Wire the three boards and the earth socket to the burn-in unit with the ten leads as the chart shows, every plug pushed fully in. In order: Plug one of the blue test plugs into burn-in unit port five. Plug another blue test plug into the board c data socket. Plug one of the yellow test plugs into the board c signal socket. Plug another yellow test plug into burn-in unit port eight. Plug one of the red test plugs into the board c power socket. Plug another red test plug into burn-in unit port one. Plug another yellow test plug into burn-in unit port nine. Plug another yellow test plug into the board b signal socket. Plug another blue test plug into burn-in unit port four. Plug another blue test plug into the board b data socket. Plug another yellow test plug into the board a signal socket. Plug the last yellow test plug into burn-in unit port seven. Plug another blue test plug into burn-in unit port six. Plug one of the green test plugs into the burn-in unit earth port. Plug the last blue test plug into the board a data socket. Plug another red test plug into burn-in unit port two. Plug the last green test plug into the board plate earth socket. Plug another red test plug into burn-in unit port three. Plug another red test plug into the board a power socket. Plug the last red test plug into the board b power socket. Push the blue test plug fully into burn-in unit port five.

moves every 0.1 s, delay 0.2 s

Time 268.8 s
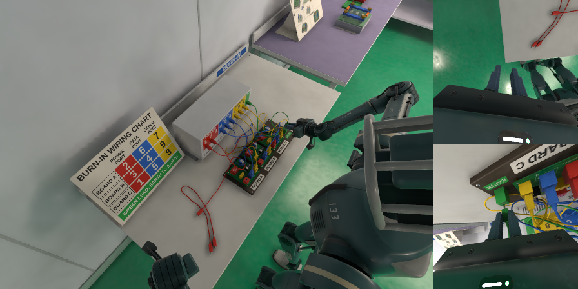C556 R595747446454561564418500442013e675663414 L479694269495600507583500555022e513662200

R500507500499500499500
R500508500
R500509500498500499500
R500511500
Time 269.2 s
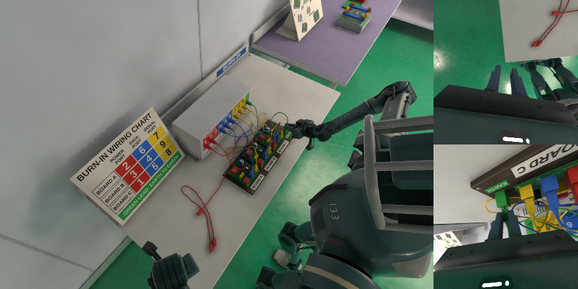C556 R595749446455561565418501443013e674664415 L479694269495600507583500555022e513662200

R500512500
R500510500
hold
hold
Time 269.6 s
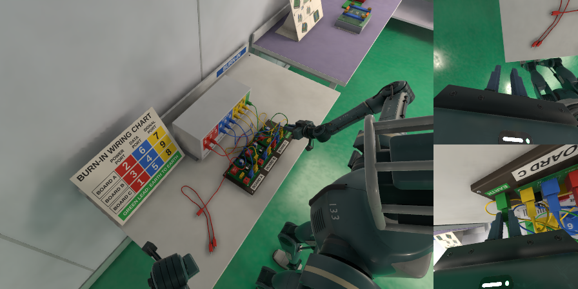C556 R595751446455561565418500443013e672664416 L479694269495600507583500555022e513662200

R500504500
R500501500498499499510
R500500500498499499509
hold
hold
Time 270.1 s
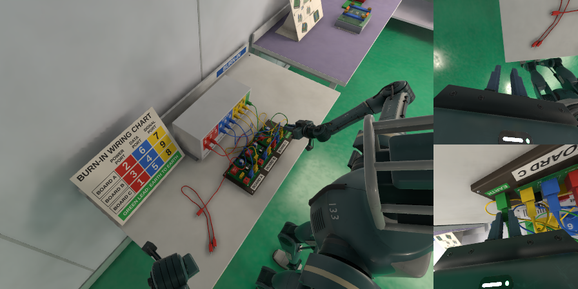C556 R595751446455562565418500443013e673664415 L479694269495600507583500555022e513662200

R500498499
R502492496e505496497
R503483491499501499500e512492493
R498469485497501498500e516490489
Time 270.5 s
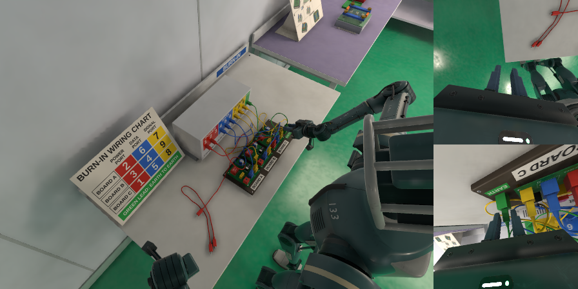C556 R595750446455563563419500442022e673664415 L479694269495600507583500555022e512662200

R490457481495502496500
R477452481492503495500
R467456480489503493500
R459462477487503491500
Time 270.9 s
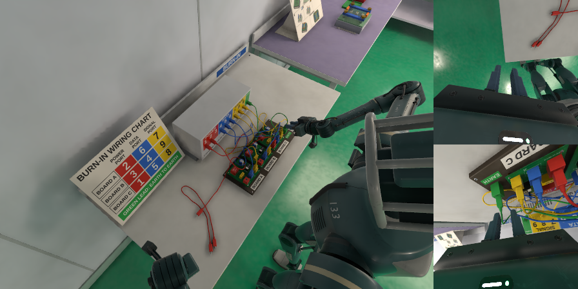C556 R594738440458567562417500444022e679660411 L479694269495600507583500555022e513661200

R458467473485504490500e450507529
R458473465483505490500e439504530
R461478457482505490500e433501525
R464483450482505490500e431497520
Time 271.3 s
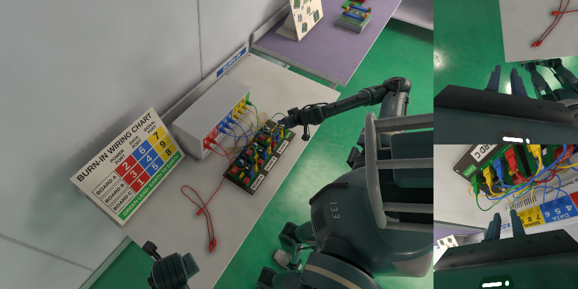C556 R578721431469581550415500448022e666662419 L479694269495600507583500555022e513661200

R468489446482506490500e432496513
R471493443482506491500e434496506
R472496441482506491500e437498500
R473498440483506492500e440500495
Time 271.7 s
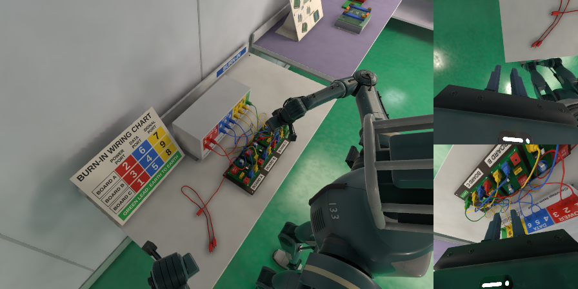C556 R563713411485595529411500454022e638661428 L479694269495600507583500555022e513662200

R473499440483505493500
R472500440484505494500
R470500441484506494500
R468501441485506495500
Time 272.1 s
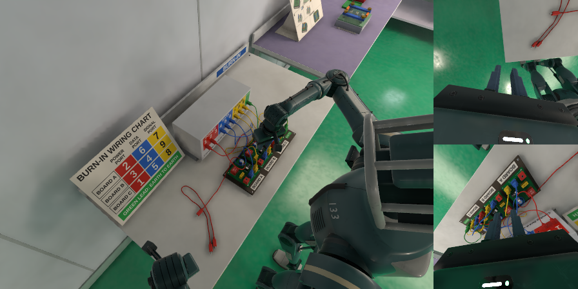C556 R552712389497600508408501461022e612661426 L479694269495600507583500555022e513662200

R467502443485506496500e454508476
R465503444486505497500
R463504445487505497500
R462507446488506497500
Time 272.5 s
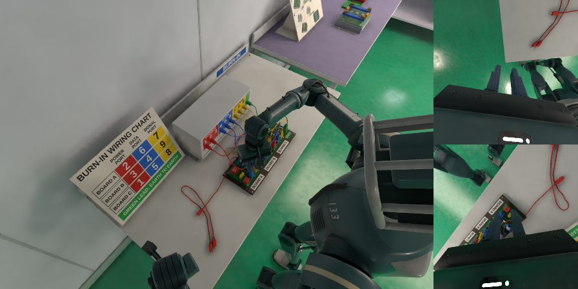C556 R538712361506598483405501470022e591665418 L479694269495600507583500555022e513662200

R462510448488506498500
R461515450489506499500e469514464
R462520452491506499500
R464529456492506500500
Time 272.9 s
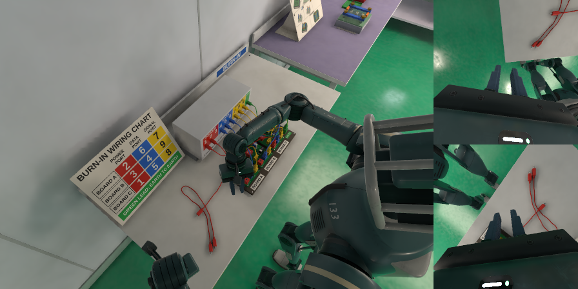C556 R522715338509593465403501478022e575671404 L479694269495600507583500555022e513662200

R467537460493506500500
R471546467495505501500
R476551473497504501500
R484550482499503501500e495520471
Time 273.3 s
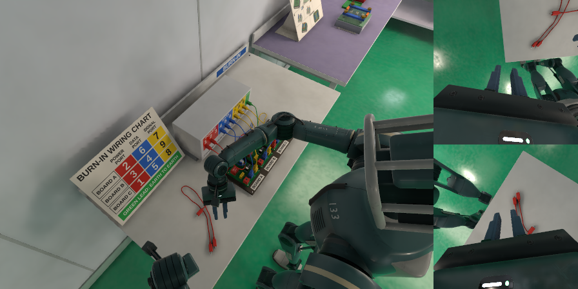C556 R508724320508588454401501485022e564678386 L479694269495600507583500555022e513661200

R490543491
R495531498
R498520500
R499510501500501501500
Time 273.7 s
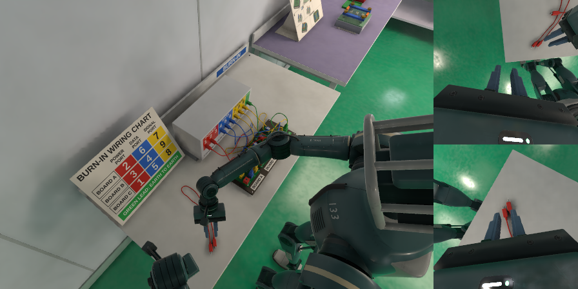C556 R500745309506586450401501490022e561687373 L479694269495600507583500555022e513662200

hold
hold
hold
hold
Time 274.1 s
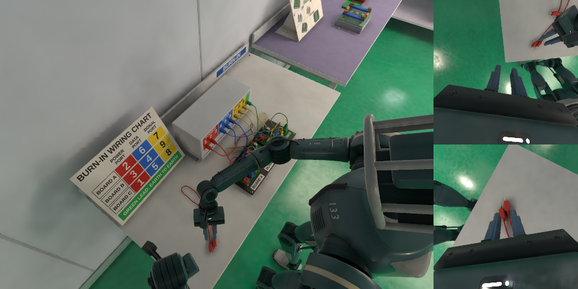C556 R499751309505586450400501491022e561690371 L479694269495600507583500555022e513662200

R503503503501499500497
R506507505500499500497
R508511506500499500500
R507514506
R505516505500499500500
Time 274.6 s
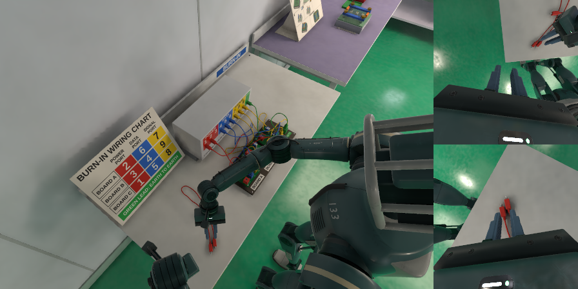C556 R500752310505587451401500490019e562691372 L479694269495600507583500555022e513662200

R503518503
R501518500
R500516496
R501510492
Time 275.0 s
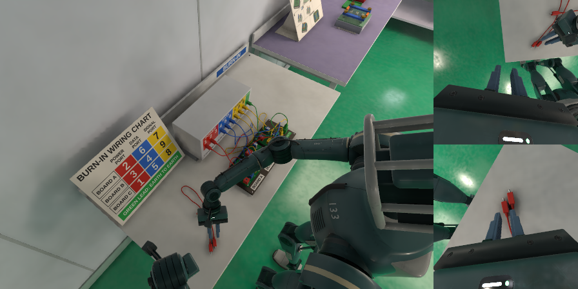C556 R503759312506587450401500489019e564694373 L479694269495600507583500555022e513662200

R501503491500500501500
R501500491
R501500494
hold
